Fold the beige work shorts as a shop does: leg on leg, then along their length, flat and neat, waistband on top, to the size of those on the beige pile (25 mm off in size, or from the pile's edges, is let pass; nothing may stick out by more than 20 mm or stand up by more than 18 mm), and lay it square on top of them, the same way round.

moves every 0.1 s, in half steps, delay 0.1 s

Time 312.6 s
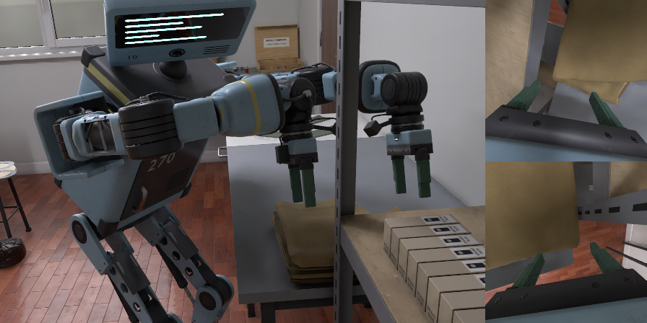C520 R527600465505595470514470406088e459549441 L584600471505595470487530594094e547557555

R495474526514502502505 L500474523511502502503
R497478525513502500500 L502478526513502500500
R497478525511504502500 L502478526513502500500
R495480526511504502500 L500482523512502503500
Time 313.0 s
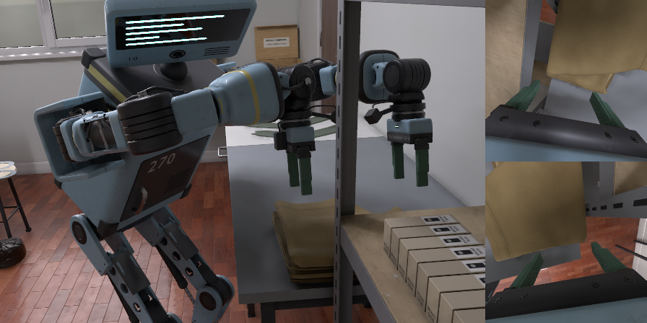C520 R526595471503598479512479403093e459548442 L584594476503598479488521597097e544554553

R494482525511502502504 L501482524511502502500
R495484524511502502500 L501484524511504502500
R497486522510502503500 L501484524510504500503
R496488521508502501500 L499488521508502501500
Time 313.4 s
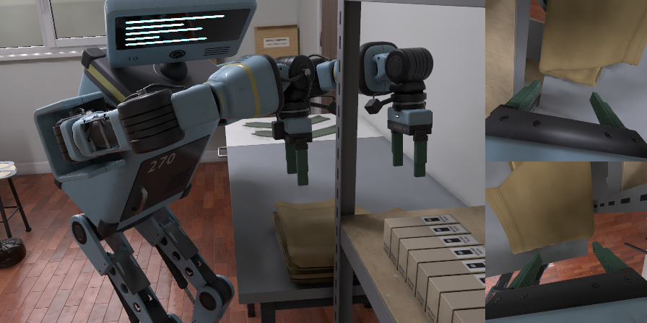C520 R525591476502599487510487401097e460547443 L584591480502599487490513599097e541551550

R497488520508502501503 L500490520508500501500
R498490517506502501500 L500492517507502502500
R498492514506502501500 L500492513506502501500
R499496508 L499496508
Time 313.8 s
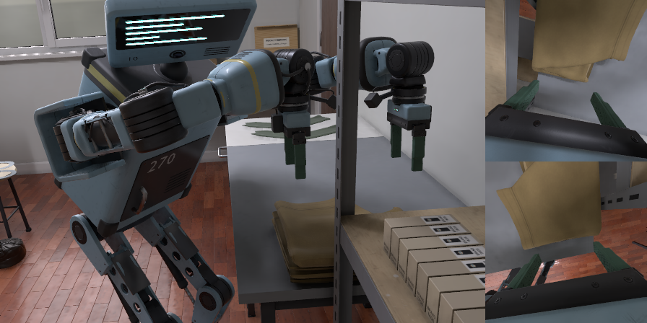C520 R524588480501600493509493401100e460547443 L584588485501600493491507599100e541550550

hold
hold
hold
R497504500500498497500 L499502506500496503500
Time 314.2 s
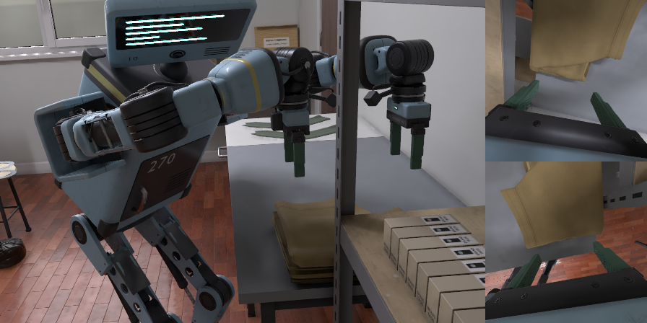C520 R524587482500600495508495400100e461547443 L584587487500600495492505600100e541550551

R496506498502498493500 L496502511498492504504
R493506498504498492500 L495504516499490506500e525496539
R492508496503496490500 L493504518498488507500e527496535
R492510496503496490500 L492504519498486507497e526498538
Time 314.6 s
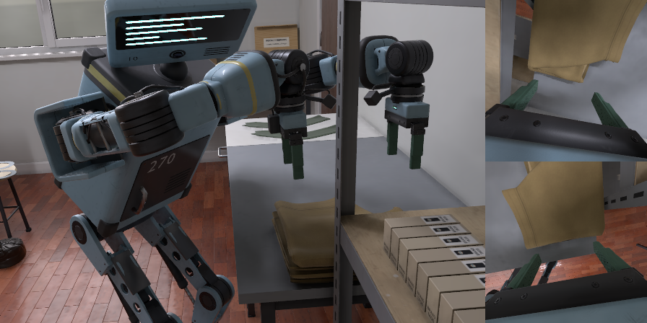C520 R523588481504600496509496400100e458548441 L584588489498600494487505599104e545549556

R492510496504496489500 L490506520497484510500
R492510496503496488500 L491504522497484510500
R489512496504496485505 L491506524497482510500
R489514496504494485500 L489508526497482510500
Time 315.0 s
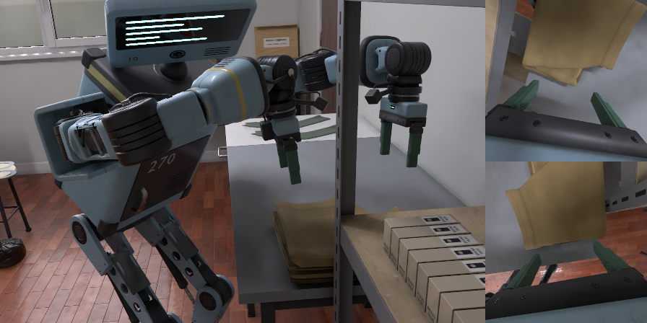C520 R521590480513599498511497401100e454550437 L582589493493599492475506597101e551550564

R489514496505494486497e466510475 L489510526496480511500
R489514496506494485500 L489510526497480512505
R489514496505496484500 L488510527497480512500
R489516496505494484500 L488510527497478512497
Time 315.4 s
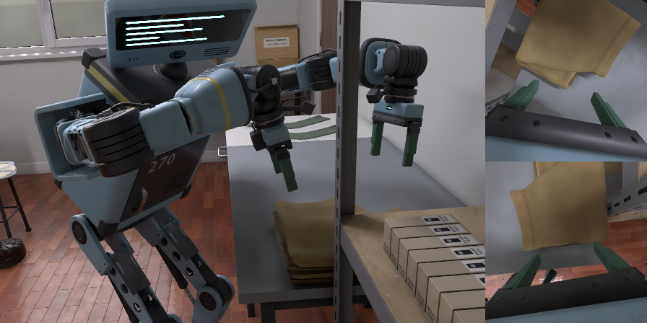C520 R519593479524597502515498401102e446553431 L580591498487598488461506592106e556552574

R488516497505494484500 L489512528495476514500
R488516494505494481500 L489514528495476514500
R488516494505494481503 L487514530495476514500e514506552
R488518494505494481500 L486514528497476512500e511510552
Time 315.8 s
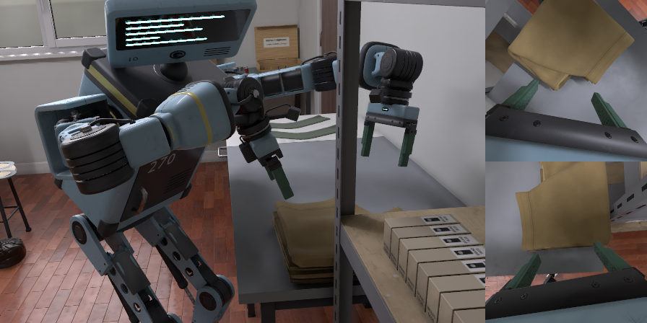C520 R517597478537593507519499402102e438559426 L577594504481596482445505583103e560555585

R489518496505494481500 L486514528495476514503e510512553
R489518496507494482500 L486518528494476515500e509518556
R489516496507494482500 L489514528491476512500
R491518494507494482500 L489518528486476511500
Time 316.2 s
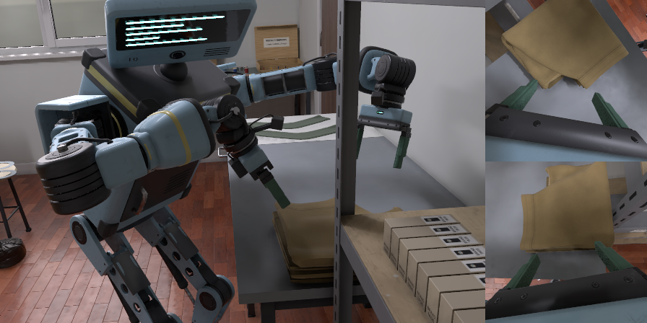C520 R514601477549586512523500403105e429565422 L574597511475593474430501572106e562557597

R491520494505496484500 L488520527480478510500
R491520494505496484504 L489518526477478510500
R489520496507494482500 L489520526477478510504
R489518496508494484500 L488520524477478510500
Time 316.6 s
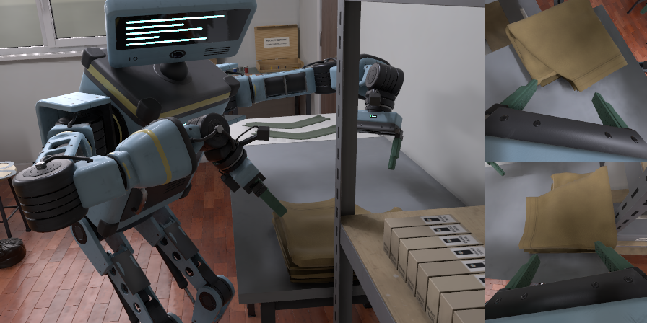C520 R512605476560578517527500404109e419571420 L571601516475587458419504558106e563563613

R490518497506496485500 L488522524478478511500
R492518496505496484500 L488522524480478510500
R492518496505496484500 L490522523479478509500
R492516496506496485500 L489520521479480509500
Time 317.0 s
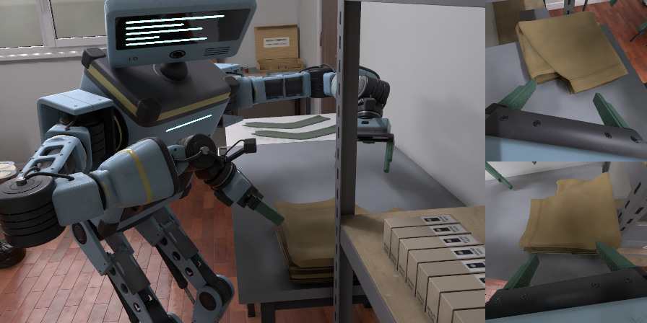C520 R510609475568570523531501405109e410576419 L569606522478577440410506542110e560569628

R492516496506496485500 L490522520480480507500
R494518495505496486500 L490522520480480507500
R495516496505496486500 L490522520482482509500
R493514498505496486500 L492522519483484508500
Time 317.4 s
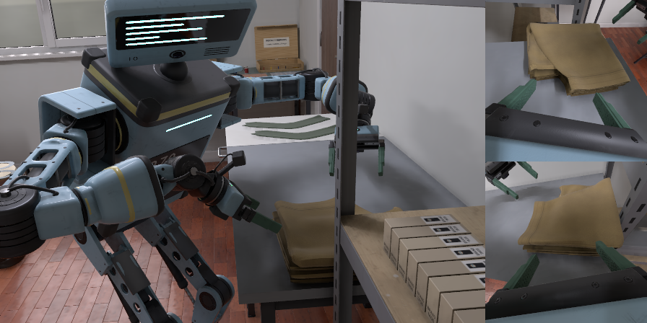C520 R509613474574561527534501406109e402580420 L566610526484566426404506527110e555574641

R493514498506496488500 L492520516485484506500
R495514496504496489500 L492518513485484506500
R496514495504498489500 L492518513485486506500
R496512498503498490500 L494518512486488505500
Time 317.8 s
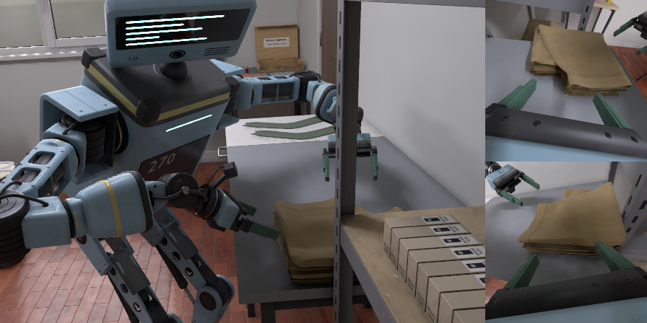C520 R507616473579553532537501407109e396583420 L565615530490555417401503514110e550576649

R496510498503498490500 L496516511488488504500
R496510498502498493500 L494514509491488504500
R498508497504498495500 L493512508492490503500
hold
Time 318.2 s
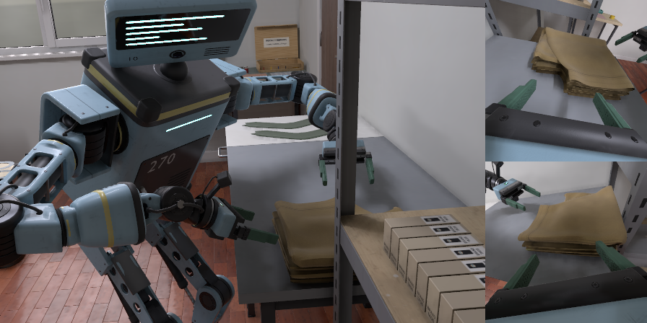C520 R506619473582547534538500408109e393585421 L563618532497548412400501504110e547577653

R500502500
hold
L500500500
L500500500500500500496
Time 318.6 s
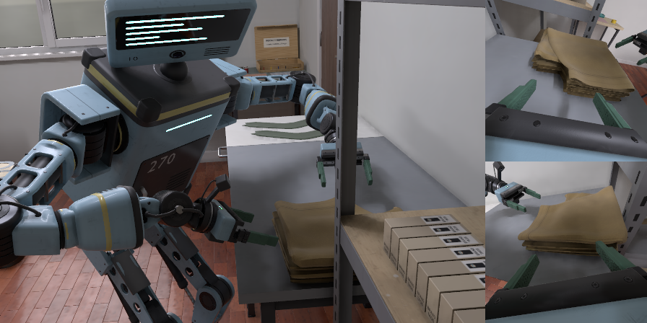C520 R506619473582546535539500408109e392585421 L563619533498546411400500502110e546577654

L499498498503500500500
L499494496508500501491
L498490494513502500500e510484490
L498488491516500501492
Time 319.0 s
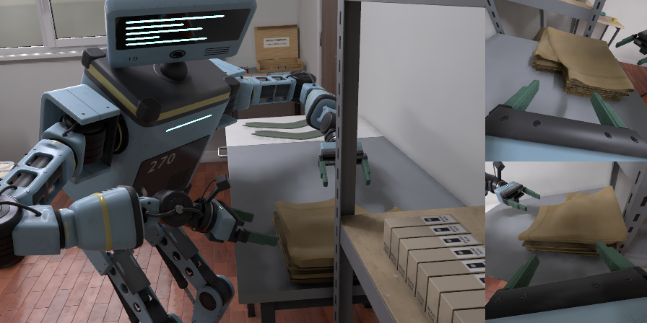C520 R506619473582546535539500408109e392585421 L563618532498548413400500502098e547577654

R500500500 L498488491517500500500
L498488491520500500490
L497486490522500499500
L499486488524500499489
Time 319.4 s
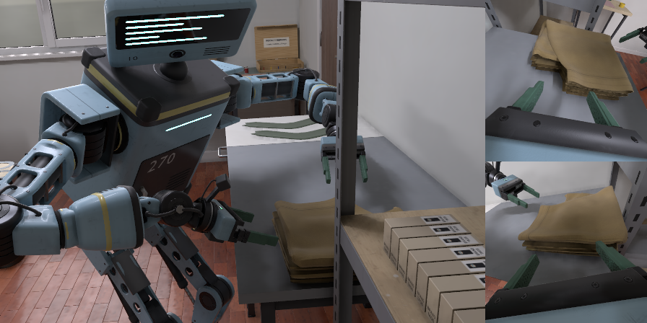C520 R506619473582546535539501408109e392585421 L562616530498559419400500502080e550574650

L498488487524500499500
L498490487524500499488
L496494485527500499500
L495496484530500500484
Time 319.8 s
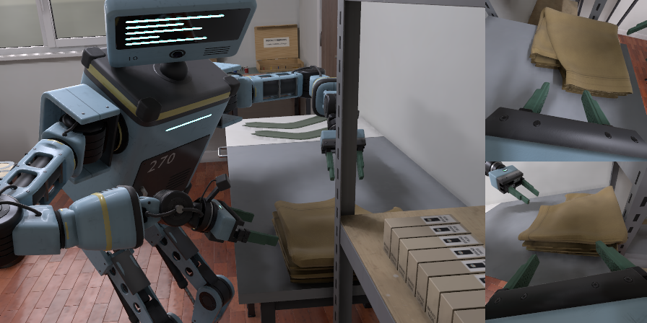C520 R506619473582546535539500408109e392585421 L562613528499573431400500502057e554571642

L495500481533500500500
L494502479534500499483
L496502478537500499500
L496500478537500499485e519466415
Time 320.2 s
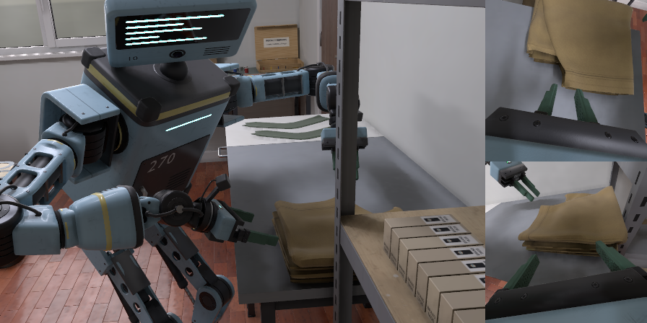C520 R506619473582546535539500408109e392585421 L561613524499587450400500502027e560567628

L495500481537500499500e513462418
L496500485534500499496e508472424
L496500488527500499500
L497506492520500500500
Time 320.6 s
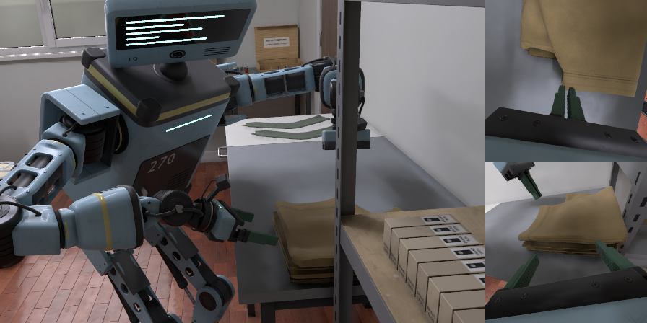C520 R506619473582546535539500408109e392585421 L560613520499597475400500502007e563560610

L498510494514500499500
L499514496512500499494
L499516496512500499500
L500514497510500500500
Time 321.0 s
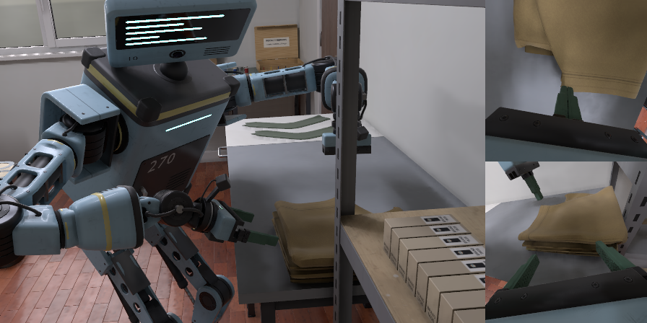C520 R506619473582546535539500408109e392585421 L560615518500599488400500502000e563559602

L499512498510500500500
L500512500507500500500
hold
hold
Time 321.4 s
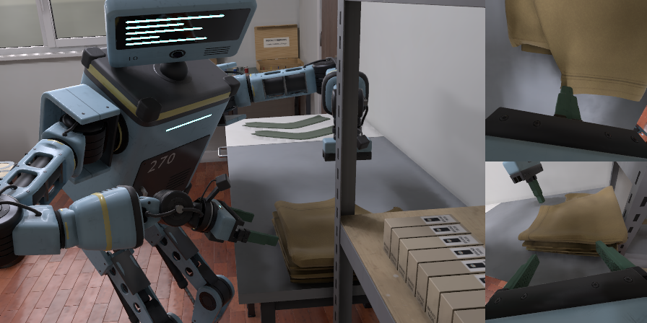C520 R506619473582546535539500408109e392585421 L560617518500600494400500502000e563559598

L500500500
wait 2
L500504500
L500510500
L501516502
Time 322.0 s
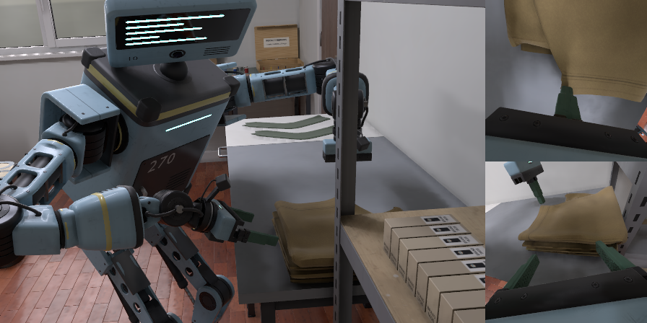C520 R506619473582546535539500408109e392585421 L560618518500600495400500502000e563559598

L501518502
L500518503
L500520503
L501522502
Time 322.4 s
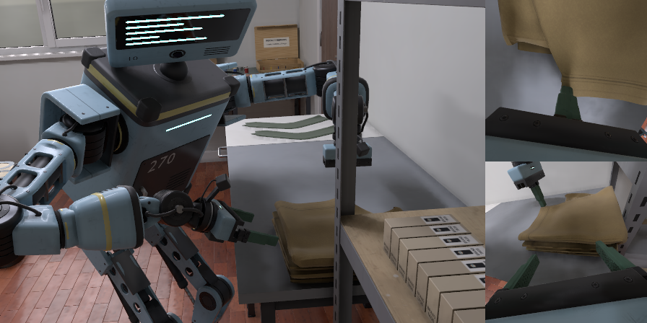C520 R506619473582546535539500408109e392585421 L560621518500600495400500502000e563561598

L500522500
L500520500
L500520500
L500518500e500500493
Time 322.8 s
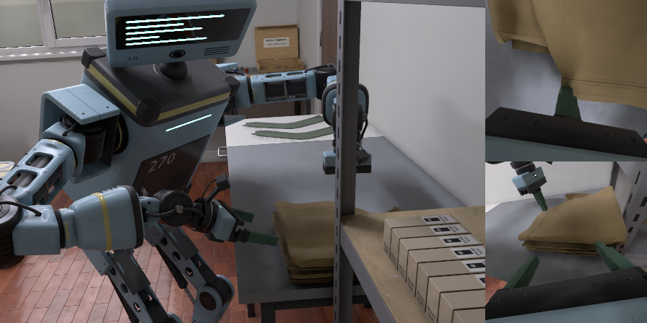C520 R506619473582546535539500408109e392585421 L560626519500600495400500502000e563564598

L500518500e500500493
L500520500
hold
hold
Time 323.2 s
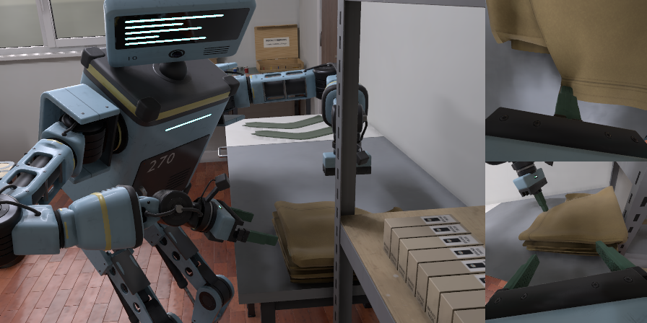C520 R506619473582546535539500408109e392585421 L560627518500600494400500502000e563563598

L500498500
L500480500
L501470494
L501466492
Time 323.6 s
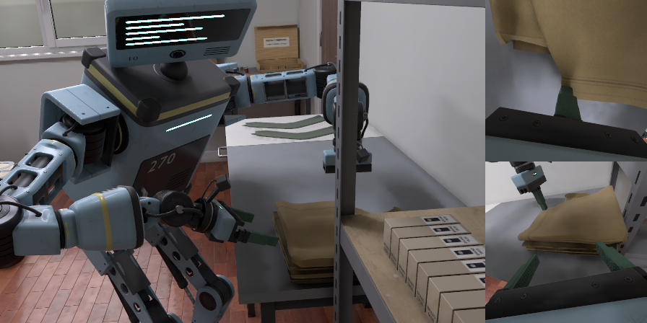C520 R506619473582546535539501408109e392585421 L560624518500600495400500502000e563562598

L502476486
L504486482
L505500481
L504512482
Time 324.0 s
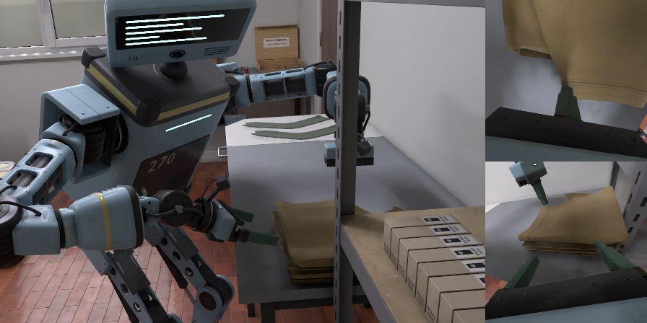C520 R506619473582546535539500408109e392585421 L561620515500600495400500502000e563560595

L503522488
L501526494
L502526499
L500522500
